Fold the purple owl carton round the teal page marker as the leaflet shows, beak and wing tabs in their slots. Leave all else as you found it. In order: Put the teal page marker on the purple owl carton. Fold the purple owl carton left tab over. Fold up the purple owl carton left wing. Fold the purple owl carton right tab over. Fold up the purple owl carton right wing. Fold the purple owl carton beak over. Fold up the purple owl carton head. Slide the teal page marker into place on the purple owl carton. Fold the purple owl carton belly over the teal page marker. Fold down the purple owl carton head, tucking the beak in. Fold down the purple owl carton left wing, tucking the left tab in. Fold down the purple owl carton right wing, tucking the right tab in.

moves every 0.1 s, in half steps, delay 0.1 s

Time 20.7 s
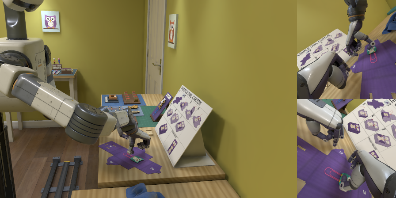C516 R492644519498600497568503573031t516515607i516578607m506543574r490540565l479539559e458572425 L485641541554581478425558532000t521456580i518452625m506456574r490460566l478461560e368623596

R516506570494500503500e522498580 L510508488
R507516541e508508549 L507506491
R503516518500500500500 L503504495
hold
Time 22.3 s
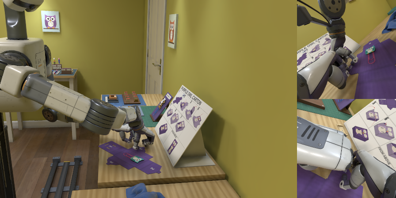C516 R496649535494600494568508573024t517520606i517574607m506543574r490540566l479539559e462574443 L488645538554581477426559531000t521456580i518452625m506456574r490460566l478461560e370625593

Rt500501500 L494516503i500502499
R497504496t500502499i500496499m500500497r500501498l500500498 Li500502499
R497504494t500504498i501495498r500500497 L498514502i500506498
R497504494t500506499i501494499m500500497l501500497 Li500504499
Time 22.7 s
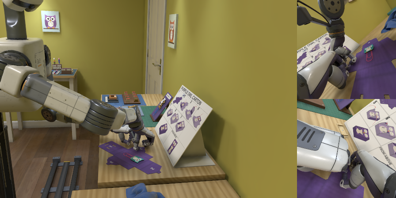C516 R496650536495600494568508573020t517522606i517570607m506543574r490540565l479539559e462575444 L487647539555580477426560531000t521456580i517449625m506456574r490460566l478461560e369624593

R497502494t500499501i500501501m500500502r500500502l500500502 Li500505499
R495500495m500500503r500500502l500500502 Li500503499
R497500496 Li501505498
R497498496r500500501l500500501 L500512502
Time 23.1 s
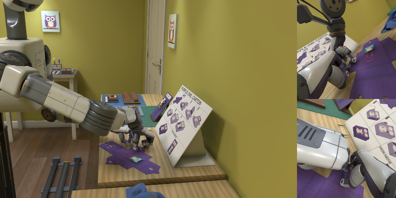C516 R495650535495600494568508573018t517524606i517572608m506543573r490540565l479539559e462575443 L487647539555580476426560531000t521456580i517449626m506456574r490460566l478461560e368624593

R500498498i500499500 Li501505499
R500496498i500498500
R497496496 Li501506498
R497494496i500497499
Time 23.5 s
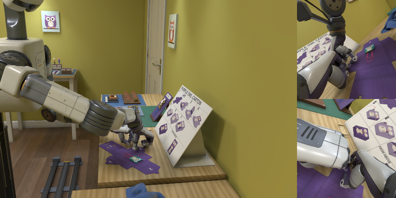C516 R495649534494600494568508573021t516523606i517573608m506543574r490540566l479539560e462574442 L487647539555580476426560531000t521456580i517448626m506456574r490460566l478461560e368624593

R497496496i500496499 Li501507498
R495498495 Li500506498
R495500493i500495499
R492500491i501494498 Li501509497
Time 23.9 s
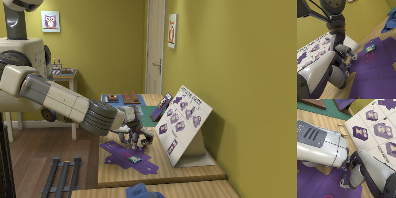C516 R494648534495600494568508573021t517522607i516574609m506543574r490540566l479539560e462574441 L487647538555580476426560531000t521456580i517449625m506456574r490460566l478461560e368624593

R490500490498500502500
R490504490i501494498 Li501509496
R493510493
R497510496 Li501509496
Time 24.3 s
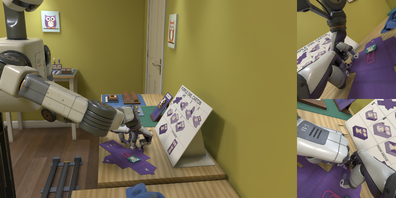C516 R492647532494600494568509573018t517522607i517568606m506543574r490540566l479539560e462574439 L487647538555580476426560531000t521456580i517451625m506456574r490460566l478461560e368624593

R497508496 Li501506498
R498506498i499501501 Li501505498
R500502498i499502501 Li501506497
R502490500i499503501 L504504501i501508497
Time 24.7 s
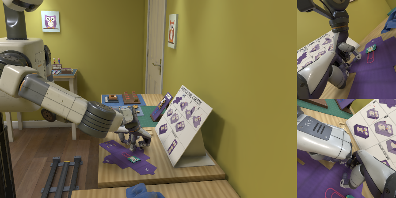C516 R491649531494600494568509573018t517522607i517568606m506543574r490540566l479539560e461575438 L487647538555580476426560531000t521456580i517451625m506456574r490460566l478461560e368624593

R502478502i499503501 L508492501i502511496
R503474504 L506482501i501506498
R505478505i500501500 L500476498500500500500i502508496
R510486510 L483480485502498498500i500502499
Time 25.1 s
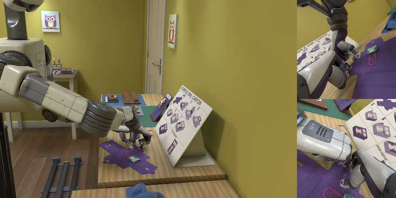C516 R492646531494600494568509573019t516523606i517571608m506543574r490540566l479539560e462573438 L488645538554581477426559531000t521456580i518458622m506456574r490460566l478461560e369625593

R513494518 L466486469503496495500i499495502
R513504516e506496521 L450494456503492493500i498492504
R508510513 L445498452505490493500i499493503
R505512505 L453504459505492495500
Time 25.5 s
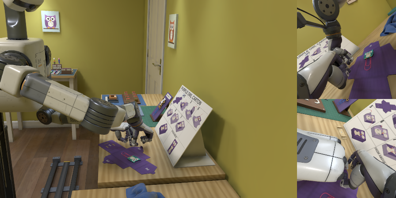C516 R494644534494600494568509573020t516523606i517571607m506543574r490540566l479539560e463572441 L482642533557580480426561530000t521456580i518455623m506456574r490460566l478461560e362627584

R502512502 L469506475503494495500
R502510500 L486508488
L495504497
hold
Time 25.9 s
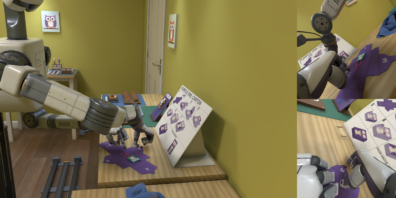C516 R495646535494600494568509573020t516523606i517571607m506543574r490540566l479539560e463573442 L475643527561578484427562528000t521456580i518452624m506456574r490460566l478461560e352627572

hold
hold
R492502499500510500500 L493502507500510502500
R488506500500518500500 L486506514500518502500
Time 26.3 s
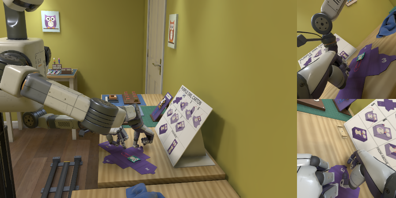C516 R495646534494600494568509572020t516523606i517571607m506543574r490540566l479539560e463573442 L474643527560578484427562528000t521456580i518452624m506456574r490460566l478461560e352627572

R488512502 L488510514500514502500
R494514503 L493514505
R500514498 L496516499
R501512496 L496518499
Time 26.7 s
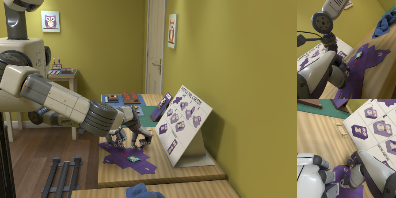C516 R493649535493600494573509567020t516523606i517571607m506543574r490540566l479539560e462575442 L472645529558579479429561534000t521456580i518452624m506456574r490460566l478461560e354626584

R500508498 L496518503
R496504499 L494516503
R493504497 L494516503i500501500
R495504493500502500500
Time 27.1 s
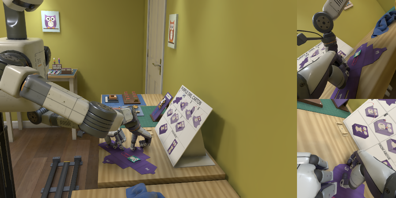C516 R492650534494600494573509567020t516523606i517571607m506543574r490540566l479539560e461576442 L471647529559578479429562534000t521456580i517449626m506456574r490460566l478461560e353626584

R495504493i500500501 Li500503499
R497502494 Li500505498
R499500496 Li500506498
R499496496
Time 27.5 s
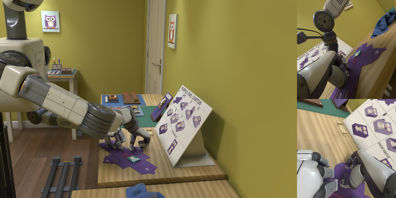C516 R491650533494600495574508567020t516523606i517572608m506543574r490540566l479539560e461577441 L471647529559578479430562534000t521456580i517449625m506456574r490460566l478461560e352626584

R499492496i500498500 Li501506498
R497488496
R497486494i500496499 L500514502
R495486493
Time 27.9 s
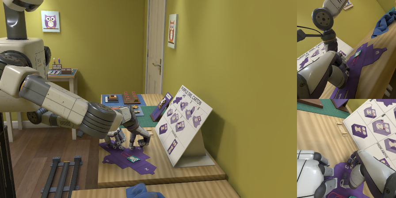C516 R491648533494600494574508567021t517522607i516574609m506543574r490540566l479539560e461576440 L471647529559578479430562534000t521456580i517450625m506456574r490460566l478461560e352626584

R490486491
R488488490i500495498
R486492488i501494498e502488488
R486494488
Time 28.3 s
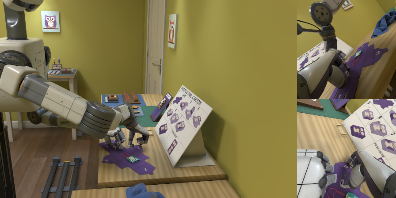C516 R489645531494600495574508567020t517522607i517572608m506543574r490540566l479539560e461574438 L471647529559578479430562534000t521456580i517451625m506456574r490460566l478461560e352626584

R486498488
R486500488i500497500
Ri500499500
hold
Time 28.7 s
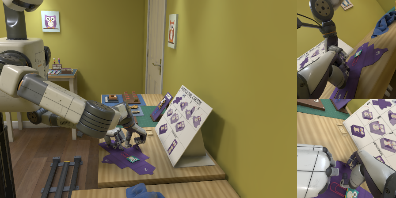C516 R486644529494600494574508567018t516523607i517568607m506543574r490540566l479539560e461573435 L471647529559578479430562534000t521456580i517451625m506456574r490460566l478461560e352626584

Ri499501500
hold
Ri499501501
Ri499501501
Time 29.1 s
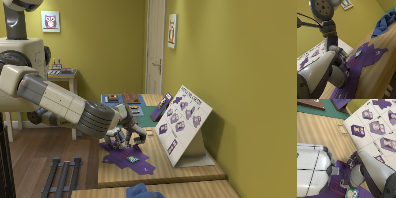C516 R486644529494600494574509567019t516523606i517569607m506543574r490540566l479539560e461573435 L471647529559578479430562534000t521456580i517451625m506456574r490460566l478461560e352626584

hold
R502502500i499501500
hold
hold
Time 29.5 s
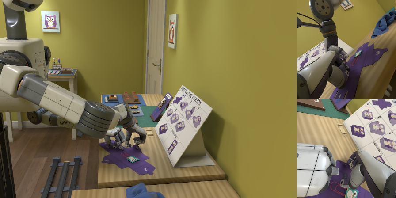C516 R486644529494600494574509567019t516523606i517570608m506543574r490540566l479539560e461573435 L471647529559578479430562534000t521456580i517451625m506456574r490460566l478461560e352626584

Ri499501500
R504504499t501505500i500500499
R506508497i500499500
R507510495i500499500
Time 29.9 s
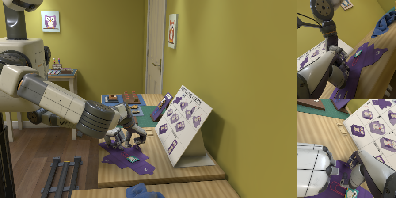C516 R486644528494600494574509567018t517525607i517571607m506543574r490540566l479539560e461573435 L471647529559578479430562534000t521456580i517451625m506456574r490460566l478461560e352626584

R511512496498500502500t500502500i500500501
R516510497496502503500
R518510499497502505500t500501500
R518508497497502505500t500498499i500498499
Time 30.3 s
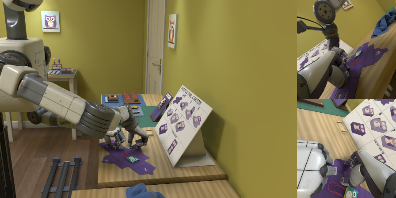C516 R489646527492599493574511566014t517528607i517571608m506543574r490540566l479539560e461573435 L471647529559578479430562534000t521456580i517451625m506456574r490460566l478461560e352626584

R517510495497502505500t500500499i501496498m500500498r500500499l500500499
R515510495495502505500t500503498i501493497m500500497r500500497l501500497
R512510498495502505500t500506498i501493498m500500497
R508508501497502505500i501494499m500500497r500500497l501501497
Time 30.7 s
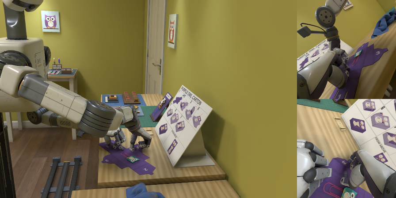C516 R491648526488599490575515565011t517529605i518566606m506543572r490540564l479539558e462573437 L471647529559578479430562534000t521456580i517451625m506456574r490460566l478461560e352626584

R506508501498502502500t501504499m500500497r500500497l501500497
Rt501503500i501497500m500500497l500500498
R504504501t500503500i500497500m500500497r499500497l500500498 Li500504498
R505502503t500503500i500496500m500500497r499500497l500500498 Li500503498
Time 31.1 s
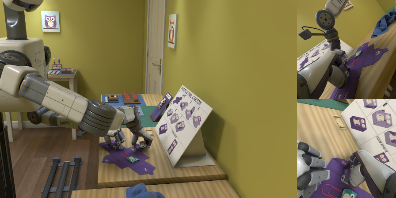C516 R492649527487599489575517564003t518534604i519562605m506543568r491540561l479539555e462573438 L471647529559578479430562534000t521456580i517451625m506456574r490460566l478461560e352626584

R505502503t500503499i500496499m500500497l500501498 Li501504498
R505502503t501503499i501496499m500500497r500501498l500501498 Li500503498
R505502503t500503499i500496499m500501498r500501498
Rt500503500i500497500m500501498l500501499 Li500502499
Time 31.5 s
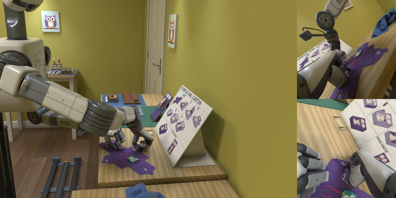C516 R493649527487599489575517564000t518538603i519557605m506544564r490541558l478540552e462573439 L471647529559578479430562534000t521456580i517452625m506456574r490460566l478461560e352626584

R503500504t500503500i500497500r500501499l500501499
R502500502t500503500i500497500m500501499l500501499 Li500501499
Rt500503500i500497500r500502499
Rt500503499i500496499 Li500500499
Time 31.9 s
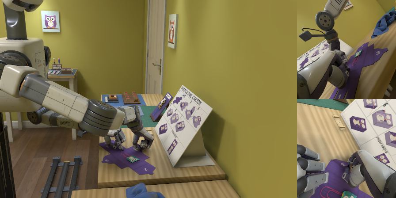C516 R493649527487599489575517564000t518541604i519555606m506545563r490542557l478541551e462573440 L471647529559578479430562534000t521456580i517452625m506456574r490460566l478461560e352626584

Rt500504499i501496499
Ri501496498 Li500500499
Rt500505498i501496498 Li500500499
Ri500495498 Li500499500
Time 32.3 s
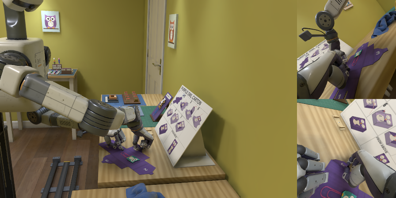C516 R493649527487599489575517564000t518541605i519554606m506545563r490543556l478542551e462573439 L471647529559578479430562534000t521456580i517451625m506456574r490460566l478461560e352626584

hold
Ri501495498
Rt500506497 Li499499500
hold
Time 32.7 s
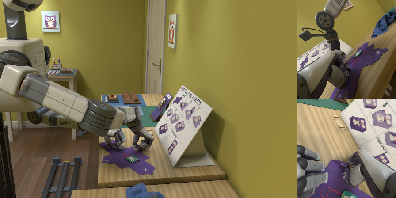C516 R493649527487599489575517564000t518541605i519554607m506545563r490543556l478542551e462573439 L471647529559578479430562534000t521456580i517451625m506456574r490460566l478461560e352626584

Li499498500
hold
R502498500502500498500
R500490498507500493500
R495482495512500486500
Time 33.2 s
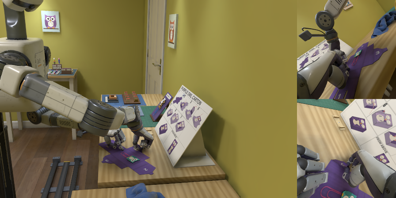C516 R493649527488599489575516564000t518541605i519554607m506545563r490543556l478542551e462573439 L471647529559578479429562534000t521456580i517450625m506456574r490460566l478461560e352626584

R492478491517500479500 Li499498500
R490478490522500476500
R486482488524500474500
R486486486522500474500e469524448
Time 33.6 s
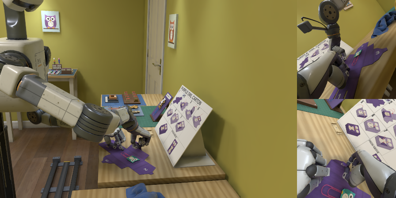C516 R492645526501600500576499565000t518542605i519554607m506545563r490543556l478542551e459575431 L471647529559578479429562534000t521456580i517450625m506456574r490460566l478461560e352626584

R483488485520500476500t501506497i501494497
R483492485519500479500
R481496485515500483500
R486498488510500488500
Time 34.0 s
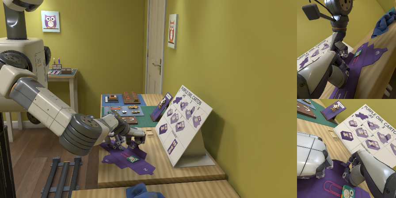C516 R489642524518597515574476562000t518542605i519555607m506545563r490543556l478542551e452581421 L471647529559578479429562534000t521456580i517450625m506456574r490460566l478461560e352626584

R493500493
R500502498502500498500
Li499498500
hold
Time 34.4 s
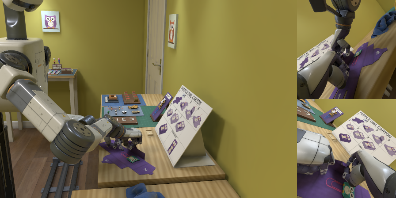C516 R488641522524595520573469561000t518542605i519554607m506545563r490543556l478542551e448584417 L471647529559578479429562534000t521456580i517450625m506456574r490460566l478461560e352626584

Rt501504497i501495497
R505502503497500505500t500502499i500498499
R507502505493500509500t500499500i500501500
R510502509488500514500t500497500i500503500
